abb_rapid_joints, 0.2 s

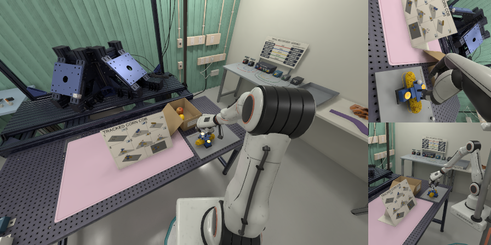R joints 13 20 118 -106 -41 54, 617 -11 153, 27 -15 -95, 41 91 -3, 26, tips 21 34 176, 21 100 178, 9 62 105, -14 57 94, -30 55 84. Torso joints 579. Base. Camera 23 154 848, 71 -2 -70, -3 -100 0
MoveAbsJ [12.7,19.7,117.9,-105.8,-41.1,54.0], vmax, fine, tool0;
g_MoveTo 25.8;
Set_thumb [20.9,33.5,176.4];
Set_index [21.3,99.7,178.1];
Set_middle [9.1,61.7,104.8];
Set_ring [-14.3,56.8,93.6];
Set_little [-30.1,55.4,84.5];
Set_torso [578.8];
Set_base [0.0,0.0,0.0];

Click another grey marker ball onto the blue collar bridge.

MoveAbsJ [14.2,22.2,112.4,-109.5,-44.0,61.7], vmax, fine, tool0;
g_MoveTo 25.6;
Set_thumb [21.2,33.1,176.4];
Set_index [21.0,99.3,178.0];
Set_middle [9.0,62.2,104.8];
Set_ring [-14.4,56.8,93.5];
Set_little [-30.2,55.8,84.1];
Set_base [0.0,0.1,0.0];
